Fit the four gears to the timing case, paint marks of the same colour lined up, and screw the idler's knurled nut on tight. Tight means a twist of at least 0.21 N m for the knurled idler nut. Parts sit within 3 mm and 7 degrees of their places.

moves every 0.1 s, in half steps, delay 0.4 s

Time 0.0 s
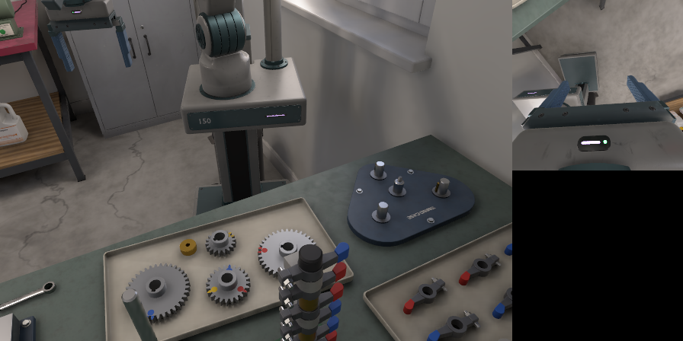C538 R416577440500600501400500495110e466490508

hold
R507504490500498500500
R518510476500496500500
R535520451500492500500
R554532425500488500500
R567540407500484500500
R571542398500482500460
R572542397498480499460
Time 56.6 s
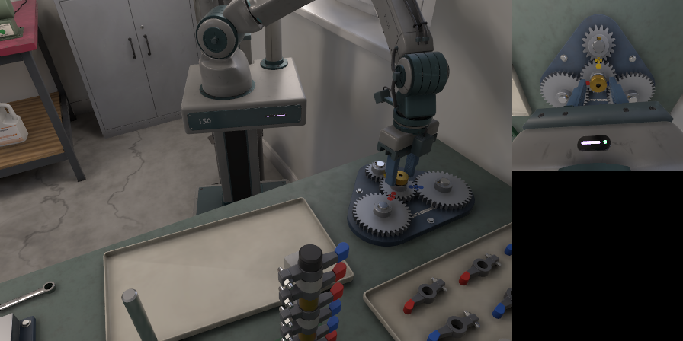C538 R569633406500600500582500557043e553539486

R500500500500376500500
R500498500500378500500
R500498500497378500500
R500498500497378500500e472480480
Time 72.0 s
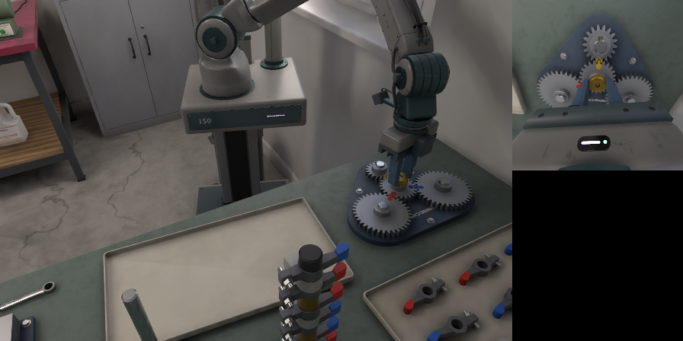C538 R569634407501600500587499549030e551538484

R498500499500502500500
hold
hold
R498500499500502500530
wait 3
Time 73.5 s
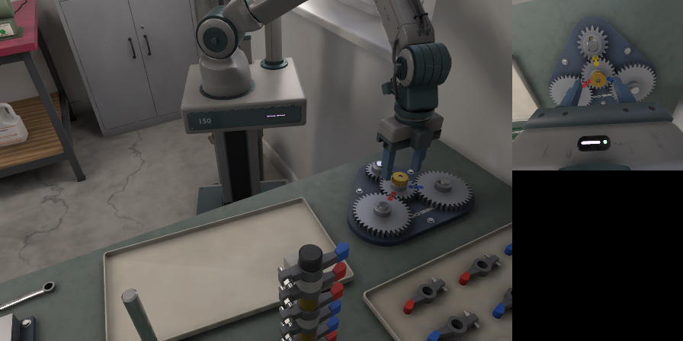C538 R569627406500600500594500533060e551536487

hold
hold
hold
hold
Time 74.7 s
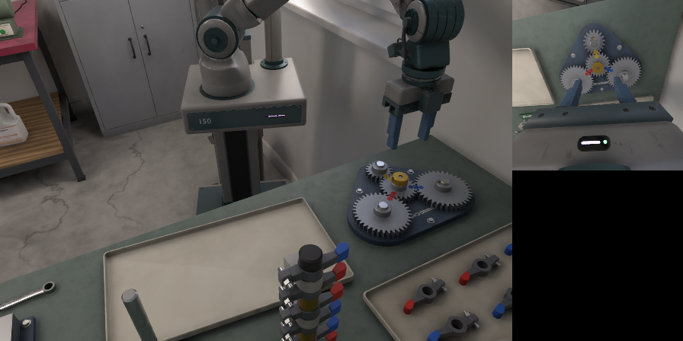C538 R569610407500600500594500534060e547529489

done
